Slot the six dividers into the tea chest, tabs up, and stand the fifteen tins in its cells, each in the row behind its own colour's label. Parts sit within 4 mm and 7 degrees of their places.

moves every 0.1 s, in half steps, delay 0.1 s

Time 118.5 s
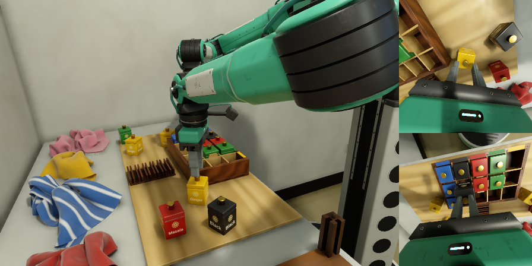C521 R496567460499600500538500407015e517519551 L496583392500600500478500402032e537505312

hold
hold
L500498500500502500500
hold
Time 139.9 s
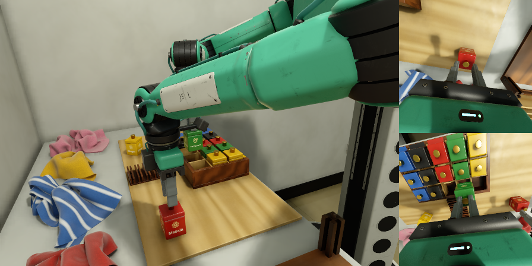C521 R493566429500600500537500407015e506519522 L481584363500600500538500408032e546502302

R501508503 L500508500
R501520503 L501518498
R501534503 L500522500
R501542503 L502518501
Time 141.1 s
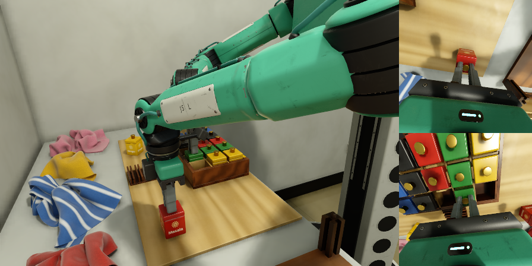C521 R493586429500600500537500407032e510528522 L481589363500600500538500408015e546504303

L502470501
L502442501
L502414504e497462493
R503494502 L504402512e493454496
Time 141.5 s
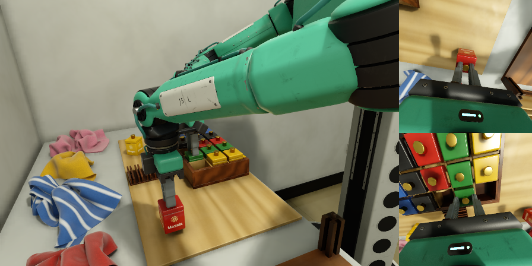C521 R493586429500600500537500407032e510528522 L481581363500600500538500408015e547500301

R502478504 L505414537e484466506
R496462507500502500500 L508438562
R477470518500508500500 L507466590498502499500
R457486534500514500500e496484521 L509486608
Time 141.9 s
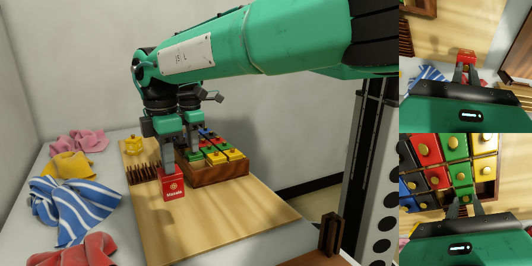C521 R492581430500600500536500407032e509525523 L482565372500600500538500408015e541495305

R435498553500522500500e500484531 L510496615
R419498564500528500500 L511496614
R414498568500532500500 L512498615e442508572
R414498568500532500500 L512498615e443508578
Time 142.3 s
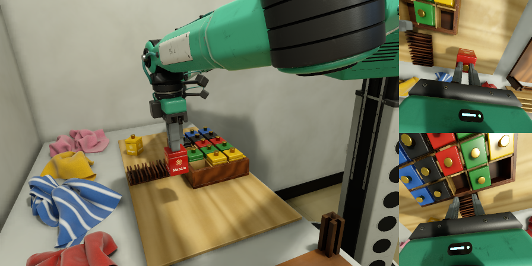C521 R477581441500600500519500402032e509522530 L483565396500600499538499407015e529497319

R411498569499530502500 L511498614e446510584
R411498569501530503500 L510498611e451512588
R412498567502530501500 L511498609500502500500e456508588
R412498567500530500500 L511498605
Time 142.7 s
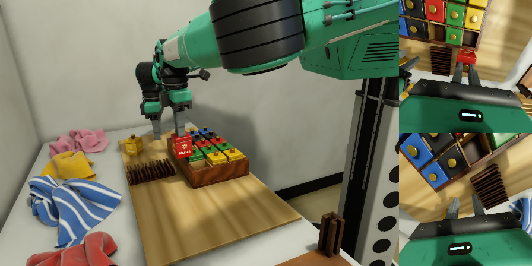C521 R458581455500600500497500400032e509520533 L485565420500600499537499407015e518499337

R417496563499530502500 L509498594
R427498558501528503500 L509498579
R439500547502522501500 L507502559
R453502536502516501500 L506504539
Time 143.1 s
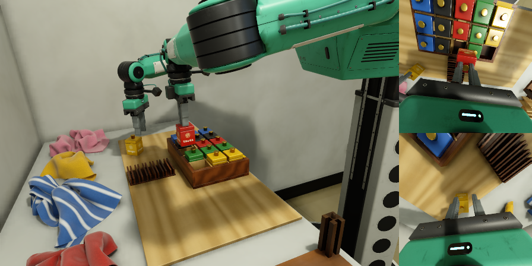C521 R440581469500600500476500403032e508518532 L486565439501600499537499407015e513501352

R469504523502510501500 L505506522
R481506514501508503500 L504506509
R492506505
R499504502 L501500498
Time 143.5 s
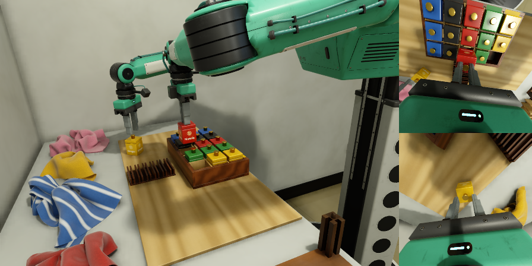C521 R434582473500600500469500405032e508517531 L487566443501600499537499407015e512502355

L502500497
L502500497499500502500
L503498499
hold
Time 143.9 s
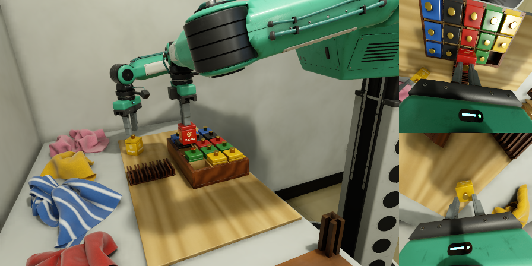C521 R433583473500600500469500405032e508518530 L487567443500600499537499407015e512502355

R503498499
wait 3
L502498497
R500498500 L503498495
hold
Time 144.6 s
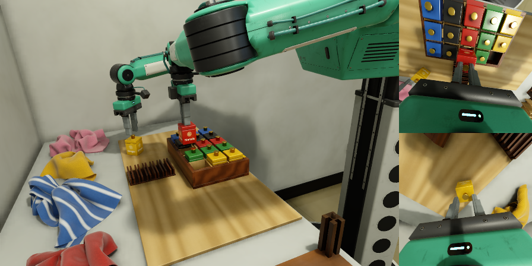C521 R433583473500600500469500405032e508518530 L487567443500600499537499407015e512502355

R503498499
hold
R503498499
R503504499 L501504498
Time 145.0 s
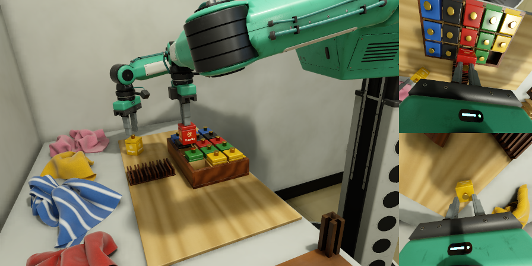C521 R433583473500600500469500405032e508518530 L487567443500600499537499407015e512502355

R503514499 L499514497
R502520501 L498526499
R500520500 L500536500
R503516499 L501544498e503520507
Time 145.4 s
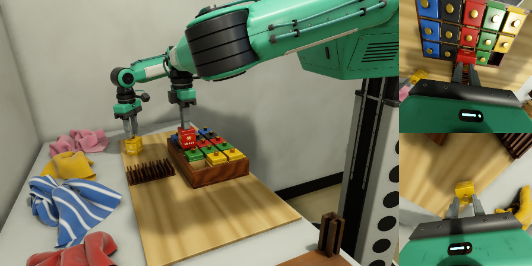C521 R433587474500600500468500405032e508520529 L486572443500600499537499407015e513505355

R504510498 L501546498e504520505
R503504499500500500468 L503544499e505522503
L503544499e506526506
R502502501 L501536498e505520503
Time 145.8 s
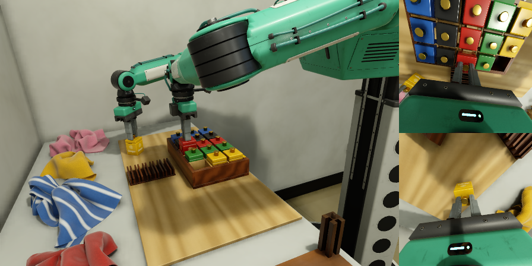C521 R433588474500600500468500405016e508520529 L486581443500600499537499407015e513508356

L501526498500502500500
L503514499500502500517
R501500498 L500506500
R501484498e495488497
